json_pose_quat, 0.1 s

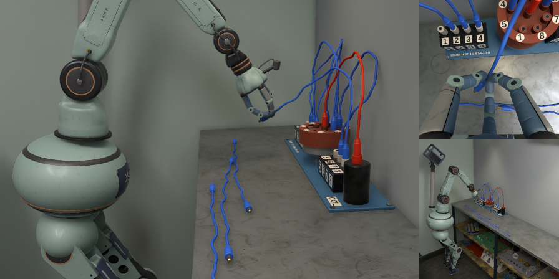R 510 18 138, 49 2 -87, -49 -82 -29, 1, tips 0 -14 146, 4 3 146, -6 4 143. Base. Camera 331 -1387 432, 0 97 -25, 100 -1 -5
{"arm": {"position": [0.510, 0.018, 0.138], "rotation": [0.085, -0.924, 0.286, -0.238], "gripper": 0.001, "thumb": [0.000, -0.014, 0.146], "index": [0.004, 0.003, 0.146], "middle": [-0.006, 0.004, 0.143]}, "base": [0.000, 0.000, 0.000]}

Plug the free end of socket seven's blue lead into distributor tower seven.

{"arm": {"position": [0.528, -0.009, 0.159], "rotation": [0.076, -0.913, 0.221, -0.334], "gripper": 0.014, "thumb": [0.000, 0.007, 0.135], "index": [-0.020, -0.012, 0.126], "middle": [0.011, -0.007, 0.130]}}
